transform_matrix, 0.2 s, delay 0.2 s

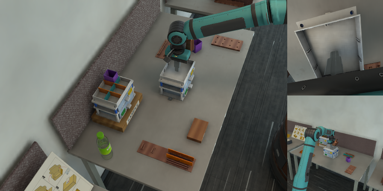R 759 468 766, 0 0 -100, 94 35 0, 0. Camera 94 1246 1860, 48 -39 -78, -70 -71 -8
matrix: -0.348 0.937 -0.001 0.759 0.937 0.348 0.003 0.468 0.003 0.000 -1.000 0.766; gripper: 0.000

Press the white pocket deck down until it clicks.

matrix: -0.348 0.937 -0.002 0.758 0.937 0.348 0.002 0.468 0.003 -0.001 -1.000 0.738
